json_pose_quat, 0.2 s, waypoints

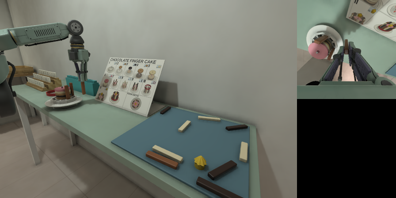R 659 130 160, 0 -1 -100, 12 -99 1, 11. Base. Camera 82 -474 295, 89 33 -32, 35 -94 2
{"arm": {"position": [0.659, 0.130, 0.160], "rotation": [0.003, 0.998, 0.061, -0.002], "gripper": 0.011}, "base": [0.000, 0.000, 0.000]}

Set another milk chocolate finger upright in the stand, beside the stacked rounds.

{"arm": {"position": [0.692, 0.235, 0.157], "rotation": [-0.002, 1.000, 0.010, -0.002], "gripper": 0.009}, "base": [0.000, 0.000, 0.001]}
